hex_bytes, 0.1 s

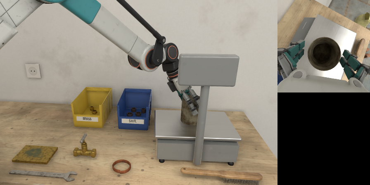R 222 399 873, 49 87 7, 15 0 -99, 120. Camera 573, 0 36 93, 100 0 0

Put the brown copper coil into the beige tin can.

801802746800800800000
